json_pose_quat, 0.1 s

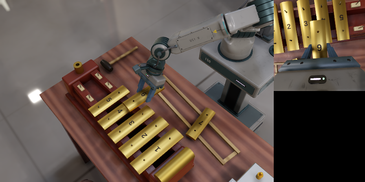R 604 -47 1040, 42 -3 -91, -6 -100 0, 50. Camera 1001 479 1970, -34 -49 -81, -76 64 -7
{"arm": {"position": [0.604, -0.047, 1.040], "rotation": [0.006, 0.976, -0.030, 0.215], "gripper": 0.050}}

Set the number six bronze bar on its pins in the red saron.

{"arm": {"position": [0.632, -0.095, 1.041], "rotation": [0.006, 0.975, -0.022, 0.219], "gripper": 0.040}}
